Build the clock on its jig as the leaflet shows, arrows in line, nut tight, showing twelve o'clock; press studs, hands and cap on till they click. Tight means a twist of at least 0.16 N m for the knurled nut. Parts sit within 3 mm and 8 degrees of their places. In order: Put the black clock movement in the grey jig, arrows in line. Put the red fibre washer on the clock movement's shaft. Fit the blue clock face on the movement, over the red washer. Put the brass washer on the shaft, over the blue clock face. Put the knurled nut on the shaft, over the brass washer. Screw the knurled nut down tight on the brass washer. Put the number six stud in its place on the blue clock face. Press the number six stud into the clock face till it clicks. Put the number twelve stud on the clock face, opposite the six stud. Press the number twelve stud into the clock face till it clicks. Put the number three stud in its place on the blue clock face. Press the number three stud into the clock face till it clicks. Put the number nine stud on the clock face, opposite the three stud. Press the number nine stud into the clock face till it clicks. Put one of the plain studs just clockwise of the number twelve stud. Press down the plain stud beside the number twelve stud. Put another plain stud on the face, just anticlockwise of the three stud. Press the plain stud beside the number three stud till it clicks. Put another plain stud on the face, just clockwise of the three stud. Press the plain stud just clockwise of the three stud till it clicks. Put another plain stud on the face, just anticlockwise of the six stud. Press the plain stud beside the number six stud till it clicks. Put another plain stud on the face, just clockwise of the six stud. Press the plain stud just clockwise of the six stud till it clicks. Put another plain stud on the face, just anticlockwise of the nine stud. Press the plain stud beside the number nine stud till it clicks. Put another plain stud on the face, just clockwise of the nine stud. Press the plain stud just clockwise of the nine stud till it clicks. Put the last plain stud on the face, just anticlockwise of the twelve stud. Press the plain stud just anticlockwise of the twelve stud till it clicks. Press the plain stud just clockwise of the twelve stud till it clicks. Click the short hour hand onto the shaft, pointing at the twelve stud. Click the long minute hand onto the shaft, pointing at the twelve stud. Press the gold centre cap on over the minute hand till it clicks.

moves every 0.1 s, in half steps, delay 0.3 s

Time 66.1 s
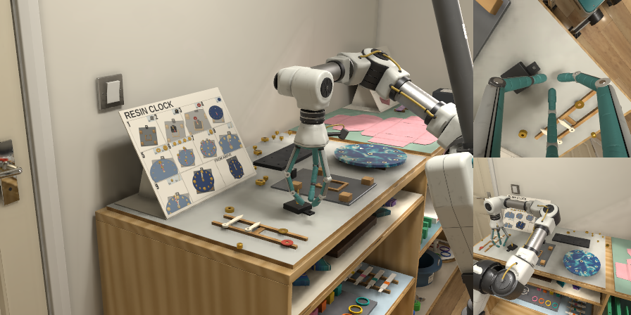C518 R549632572500600500462500407023t500482699i515509699m485509699e601559643

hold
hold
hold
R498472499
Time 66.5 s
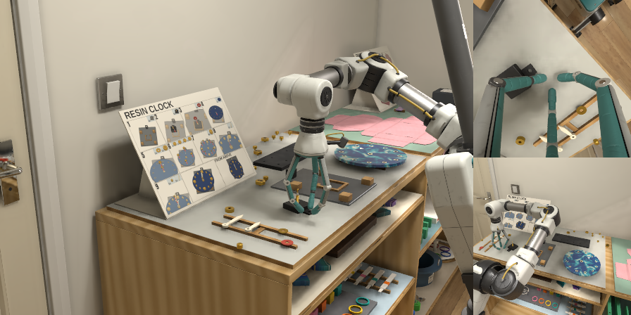C518 R549637572500600500463500407023t500482699i515509699m485509699e600561644

R498446503
R494420520
R490414542
R484432569
R479460587500500500500
